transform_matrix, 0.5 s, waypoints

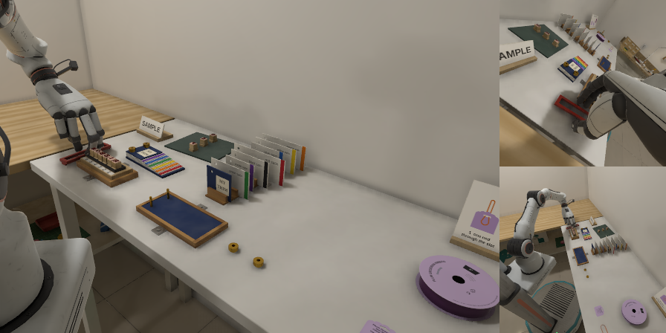R 661 11 27, -5 -5 -100, -67 -74 7, 43, tips 21 34 177, 34 98 178, 9 98 177, -14 57 94, -30 55 85. Base. Camera -332 -272 444, 88 -17 -44, -17 -98 4
matrix: 0.736 -0.675 -0.047 0.661 -0.677 -0.735 -0.046 0.011 -0.003 0.065 -0.998 0.027; gripper: 0.043; thumb: 0.021 0.034 0.177; index: 0.034 0.098 0.178; middle: 0.009 0.098 0.177; ring: -0.014 0.057 0.094; little: -0.030 0.055 0.085
base: 0.000 0.000 0.000

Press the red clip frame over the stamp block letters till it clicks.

matrix: 0.737 -0.675 -0.038 0.661 -0.676 -0.736 -0.036 0.011 -0.003 0.052 -0.999 0.027; gripper: 0.025; thumb: 0.021 0.046 0.177; index: 0.034 0.087 0.178; middle: 0.009 0.089 0.178
